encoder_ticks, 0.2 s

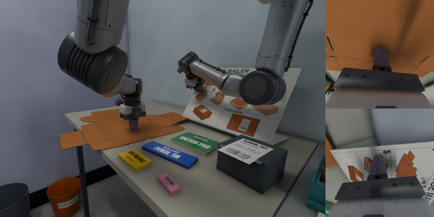R joints 0 -7 6 111 -47 -93 -16, 406 -355 160, 12 -67 -73, -7 -74 67, 0. L joints 33 3 -59 63 30 -78 42, 484 -5 16, 2 -3 -100, -12 -99 2, 0. Torso joints 499. Base. Camera -85 368 260, 70 -67 -23, -69 -72 1
2045,1972,2119,3311,1509,993,1872,0,2421,2084,1371,2764,2388,1158,2523,0,499,0,0,2048

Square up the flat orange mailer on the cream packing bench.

2036,1975,2123,3312,1513,999,1873,5,2407,2100,1364,2763,2376,1173,2520,5,498,0,0,2048
